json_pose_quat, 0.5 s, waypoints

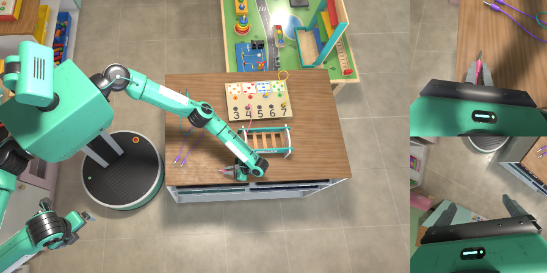R 459 -204 485, 0 0 -100, 0 100 0, 110. L 605 403 35, -54 -45 -71, -65 76 1, 12. Base. Camera 770 72 1491, -24 25 -94, 69 72 1
{"right": {"position": [0.459, -0.204, 0.485], "rotation": [0.001, 0.000, -1.000, 0.000], "gripper": 0.110}, "left": {"position": [0.605, 0.403, 0.035], "rotation": [0.359, 0.321, -0.867, 0.129], "gripper": 0.012}, "base": [0.000, 0.000, 0.000]}

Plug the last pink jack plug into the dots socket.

{"right": {"position": [0.458, -0.204, 0.486]}, "left": {"position": [0.606, 0.437, 0.163], "rotation": [0.260, 0.359, -0.891, 0.098], "gripper": 0.000}}
